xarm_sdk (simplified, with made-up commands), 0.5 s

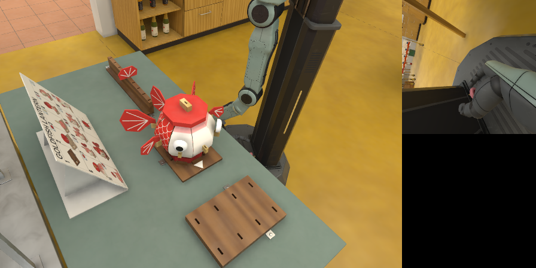R 23 36 353, -97 18 -14, 23 72 -65, 34, tips 19 20 149, 20 93 150, 8 53 89, -13 48 80. Base. Camera 488 1043 1584, -13 -67 -73, -99 12 6
arm.set_servo_cartesian([23.1, 35.8, 353.1, -102.3, -48.1, 89.0])
arm.set_gripper_position(251)
arm.move_thumb(19.4, 19.6, 148.7)
arm.move_index(19.6, 92.8, 149.8)
arm.move_middle(8.1, 52.9, 89.2)
arm.move_ring(-13.4, 48.3, 79.5)
base.move(0.0, 0.0, 0.0)

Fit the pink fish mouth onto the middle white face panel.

arm.set_servo_cartesian([19.0, 38.7, 334.8, -149.4, -59.9, 133.3])
arm.set_gripper_position(253)
arm.move_thumb(19.5, 19.4, 148.7)
arm.move_index(19.2, 92.2, 150.0)
arm.move_middle(8.1, 52.8, 89.2)
arm.move_ring(-13.5, 48.8, 79.9)
